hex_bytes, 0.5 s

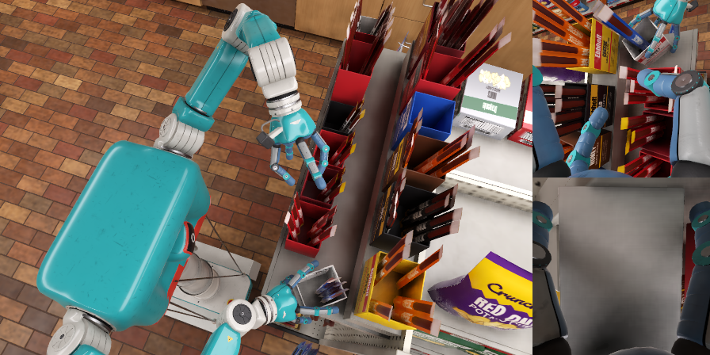R 102 911 87, 81 50 30, 8 -61 79, 126, tips 0 -77 121, 77 0 121, 0 77 121, -78 0 120. L 68 627 276, 29 68 -68, -93 4 -36, 43, tips 0 29 123, 96 0 108, 0 -28 123, -96 0 108. Camera 974, -1 92 40, 100 1 0

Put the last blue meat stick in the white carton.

7EC81758D80380880400080081280A7D680081C8007D781D83480081C7B07FC77A800800800A88800800800800800800800800800800800800
